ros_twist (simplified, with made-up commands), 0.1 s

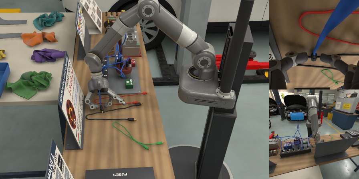R 571 160 13, -19 30 -93, -92 -38 6, 27, tips 0 -27 158, 30 123 159, 0 24 160, -30 125 157. Base. Camera 198 1501 1171, 11 -79 -60, -99 -17 3

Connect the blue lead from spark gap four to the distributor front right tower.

twist: {linear: {x: 0.000, y: 0.000, z: 0.000}, angular: {x: 0.00, y: 0.00, z: 0.00}}
gripper: {position: 0.017}
thumb: {thumb_x: 0.000, thumb_y: 0.000, thumb_z: 0.000}
index: {index_x: 0.000, index_y: 0.000, index_z: 0.000}
middle: {middle_x: 0.000, middle_y: 0.000, middle_z: 0.000}
ring: {ring_x: 0.000, ring_y: 0.000, ring_z: 0.000}
cmd_vel: {linear: {x: 0.000, y: 0.000}, angular: {z: 0.00}}
